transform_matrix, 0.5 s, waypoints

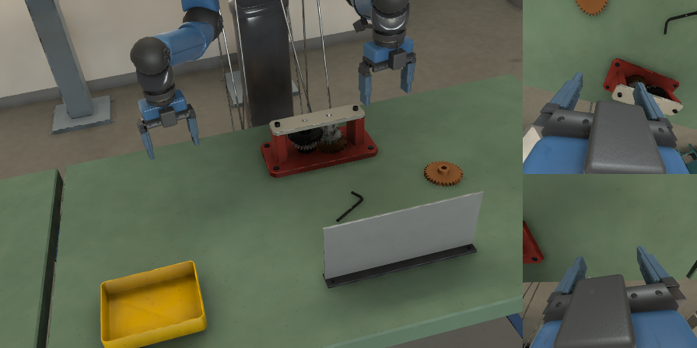R 361 -415 113, 0 0 -100, 0 -100 0, 94. L 491 57 170, 0 0 -100, 0 -100 0, 94. Base. Camera 1380 -545 807, -74 24 -63, 38 92 -10
right matrix: 1.000 0.000 0.000 0.361 0.000 -1.000 0.002 -0.415 0.000 -0.002 -1.000 0.113; gripper: 0.094
left matrix: 1.000 0.000 0.001 0.491 0.000 -1.000 0.001 0.057 0.001 -0.001 -1.000 0.170; gripper: 0.094
base: 0.000 0.000 0.000

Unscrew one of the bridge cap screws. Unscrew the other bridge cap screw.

right matrix: 1.000 0.000 0.000 0.361 0.000 -1.000 0.000 -0.414 0.000 0.000 -1.000 0.113
left matrix: 1.000 0.000 0.000 0.492 0.000 -1.000 0.000 0.059 0.000 0.000 -1.000 0.169
base: 0.029 -0.106 0.104
